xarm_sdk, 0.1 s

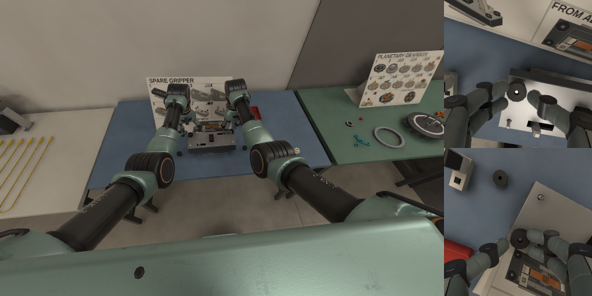R 638 -109 906, 0 0 -100, -49 87 0, 21, tips 0 -19 144, 12 19 146, -12 19 146. L 637 102 904, 1 0 -100, 17 -99 0, 22, tips 0 20 144, 12 -19 146, -12 -19 146. Base. Camera 125 -7 1530, 54 -5 -84, -10 -100 0
right.set_servo_cartesian([638.4, -109.2, 905.9, -179.8, 0.1, -150.7])
right.set_gripper_position(144)
right.move_thumb(0.0, -19.5, 144.3)
right.move_index(11.5, 18.5, 145.5)
right.move_middle(-11.5, 19.4, 145.8)
left.set_servo_cartesian([636.6, 101.7, 904.4, 179.7, -0.3, 9.6])
left.set_gripper_position(147)
left.move_thumb(0.0, 19.8, 144.4)
left.move_index(11.5, -18.9, 146.0)
left.move_middle(-11.5, -19.3, 146.0)
base.move(0.0, 0.0, 0.0)

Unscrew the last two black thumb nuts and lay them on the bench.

right.set_servo_cartesian([637.2, -108.9, 904.5, -179.8, 0.1, -179.7])
right.set_gripper_position(176)
right.move_thumb(0.0, -21.6, 145.3)
right.move_index(11.5, 21.1, 146.5)
right.move_middle(-11.5, 21.2, 146.8)
left.set_servo_cartesian([635.3, 101.7, 904.0, 179.7, -0.2, -19.4])
left.set_gripper_position(166)
left.move_thumb(0.0, 21.8, 145.4)
left.move_index(11.5, -20.6, 146.0)
left.move_middle(-11.5, -20.7, 146.0)
base.move(0.2, -0.1, 0.0)
